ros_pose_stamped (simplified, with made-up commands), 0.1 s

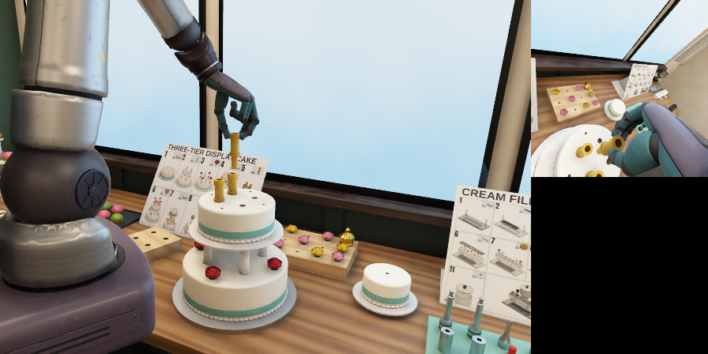R 455 226 1195, 0 0 -100, 88 -47 -1, 16, tips 15 31 124, 23 62 125, 6 63 125, -10 43 56, -22 42 51. Base. Camera -14 -501 1343, 59 76 -28, 80 -60 4
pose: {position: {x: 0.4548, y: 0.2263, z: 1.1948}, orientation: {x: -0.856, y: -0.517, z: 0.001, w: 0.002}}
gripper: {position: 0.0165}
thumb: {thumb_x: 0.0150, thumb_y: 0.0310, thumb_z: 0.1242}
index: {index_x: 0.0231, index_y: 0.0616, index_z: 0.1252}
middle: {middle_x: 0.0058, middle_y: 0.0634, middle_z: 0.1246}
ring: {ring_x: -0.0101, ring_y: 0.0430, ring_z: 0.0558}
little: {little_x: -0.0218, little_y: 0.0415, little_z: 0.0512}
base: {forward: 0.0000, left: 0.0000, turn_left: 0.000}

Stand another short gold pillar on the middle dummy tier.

pose: {position: {x: 0.4857, y: 0.1942, z: 1.1592}, orientation: {x: -0.846, y: -0.533, z: -0.003, w: 0.001}}
gripper: {position: 0.0018}
thumb: {thumb_x: 0.0155, thumb_y: 0.0433, thumb_z: 0.1205}
index: {index_x: 0.0225, index_y: 0.0566, index_z: 0.1235}
middle: {middle_x: 0.0057, middle_y: 0.0571, middle_z: 0.1221}
ring: {ring_x: -0.0104, ring_y: 0.0425, ring_z: 0.0559}
little: {little_x: -0.0211, little_y: 0.0407, little_z: 0.0519}
base: {forward: 0.0000, left: 0.0001, turn_left: 0.000}
